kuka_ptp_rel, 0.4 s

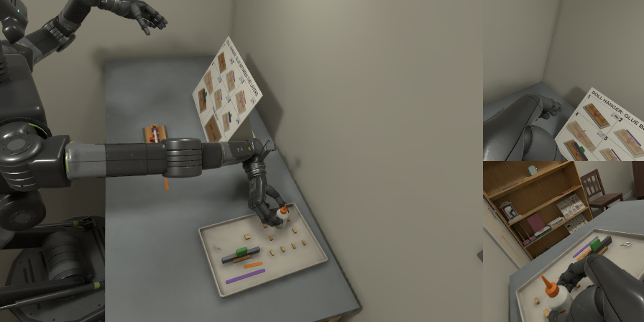R joints 100 25 -132 50 66 -103 -157, 603 -497 51, 37 -80 -48, -91 -42 1, 30, tips 15 21 124, 23 66 125, 6 67 125, -10 43 56, -22 42 51. L joints 80 55 -31 121 59 -89 106, 542 229 329, 46 -64 -61, -78 -63 7, 96, tips 15 12 123, 21 -106 124, 4 -106 125, -13 -107 122, -28 -104 102. Torso joints 179. Base. Camera 151 -847 818, 44 55 -71, 84 -54 9

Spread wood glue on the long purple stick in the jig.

R: PTP_REL {A1 -0.08, A2 -0.08, A3 0.02, A4 -0.08, A5 0.02, A6 0.00, A7 0.04}
R: GRIP(15.6)
R: SET_thumb({thumb_x -0.5, thumb_y -2.2, thumb_z 1.1})
R: SET_index({index_x 0.9, index_y 1.4, index_z 0.5})
R: SET_middle({middle_x 0.3, middle_y 1.4, middle_z 0.3})
